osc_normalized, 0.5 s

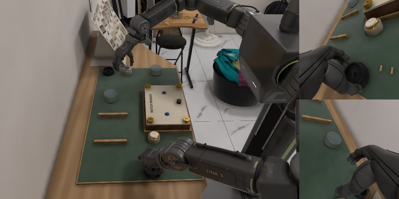R 598 -241 920, -2 -1 -100, 85 52 -2, 62, tips 12 2 104, 20 76 105, 5 77 105, -8 34 56, -18 33 50. L 497 258 852, 0 0 -100, -76 65 0, 48, tips 13 -7 105, 20 -68 105, 5 -67 105, -8 -35 48, -18 -35 43. Base. Camera 552 685 1539, -6 -74 -67, -100 6 3

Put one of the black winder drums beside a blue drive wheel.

[0.422, -0.383, -0.214, 0.018, -0.011, -0.455, -0.53, 0.000, 0.000, 0.000, 0.000, 0.000, 0.000, 0.000, 0.000, 0.000, 0.000, 0.000, 0.000, 0.000, 0.000, 0.000, 0.002, -0.001, -0.001, 0.000, 0.000, 0.000, 0.18, 0.000, 0.000, 0.000, 0.000, 0.000, 0.000, 0.000, 0.000, 0.000, 0.000, 0.000, 0.000, 0.000, 0.000, 0.000, 0.000, 0.000, 0.000]
